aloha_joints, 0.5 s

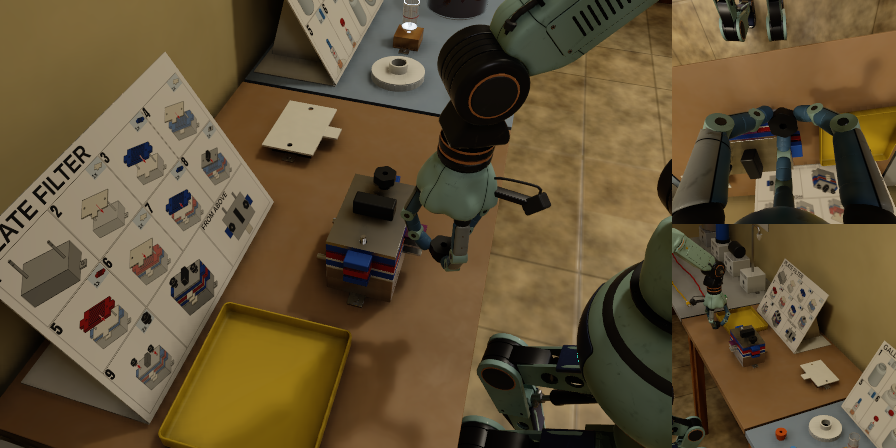R joints -28 -10 132 -8 47 -27, 258 133 147, 1 0 -100, 51 86 1, 29, tips 0 -23 146, 19 10 146, -20 11 146. Torso joints 147. Camera 176 647 707, 29 -63 -72, -91 -42 0
[-0.484, -0.168, 2.309, -0.136, 0.816, -0.467, 0.20, 0.000, -0.023, 0.146, 0.019, 0.010, 0.146, -0.020, 0.011, 0.146, 0.147]

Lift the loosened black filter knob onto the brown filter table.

[-0.483, -0.010, 2.447, -0.183, 0.527, -0.058, 0.10, 0.001, -0.012, 0.141, 0.008, 0.002, 0.140, -0.008, 0.004, 0.141, 0.146]
